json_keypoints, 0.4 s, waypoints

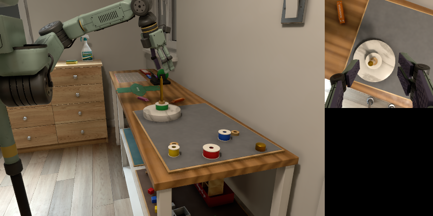R 682 211 226, 34 11 -93, 30 -95 0, 66. Base. Camera 382 -722 369, 29 91 -31, 95 -31 -2
{"arm": {"points": [641.3, 198.7, 338.4, 669.1, 252.7, 226.2, 694.8, 170.3, 226.2]}, "base": [0.0, 0.0, 0.000]}

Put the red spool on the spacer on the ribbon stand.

{"arm": {"points": [647.3, 54.0, 291.6, 690.9, 98.7, 180.4, 694.6, 12.5, 180.7]}}
